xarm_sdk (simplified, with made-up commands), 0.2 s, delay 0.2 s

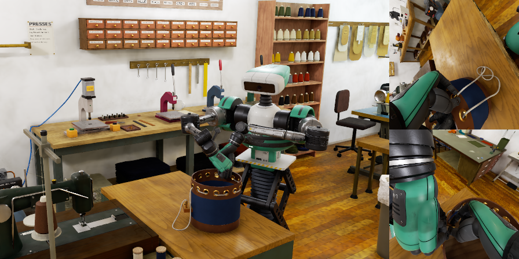R 468 9 1037, -36 -21 -91, -7 98 -20, 0, tips 15 37 124, 16 56 126, 6 43 73, -10 40 65, -21 39 59. L 436 2 1038, 43 33 -84, -8 94 33, 0, tips 16 -37 124, 16 -56 126, 7 -45 63, -10 -43 56, -22 -42 51. Base. Camera 2010 835 1708, -81 -52 -25, -54 84 2
right.set_servo_cartesian([468.3, 8.7, 1037.2, -167.7, -21.6, 179.6])
right.set_gripper_position(0)
right.move_thumb(15.2, 36.7, 124.5)
right.move_index(16.0, 56.1, 125.7)
right.move_middle(6.0, 43.4, 73.4)
right.move_ring(-9.8, 40.4, 65.0)
right.move_little(-21.3, 39.0, 58.9)
left.set_servo_cartesian([435.8, 2.3, 1037.6, 158.7, 25.6, 175.4])
left.set_gripper_position(0)
left.move_thumb(15.6, -36.9, 124.0)
left.move_index(16.0, -55.9, 125.8)
left.move_middle(6.6, -44.7, 63.2)
left.move_ring(-9.9, -43.2, 55.7)
left.move_little(-21.9, -41.7, 50.5)
base.move(0.0, 0.0, 0.0)

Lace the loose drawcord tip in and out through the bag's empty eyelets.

right.set_servo_cartesian([468.4, 8.6, 1037.2, -167.7, -21.6, 179.6])
right.move_thumb(16.1, 49.5, 119.6)
right.move_index(18.2, 43.7, 120.8)
right.move_middle(6.0, 43.4, 69.4)
right.move_ring(-9.8, 40.3, 60.9)
right.move_little(-20.3, 39.5, 55.9)
left.set_servo_cartesian([435.7, 2.3, 1037.6, 158.7, 25.6, 175.4])
left.set_gripper_position(1)
left.move_thumb(15.6, -45.9, 121.0)
left.move_index(17.6, -45.3, 122.2)
left.move_middle(6.5, -44.8, 63.5)
left.move_ring(-10.0, -43.5, 55.6)
left.move_little(-21.2, -41.0, 51.2)
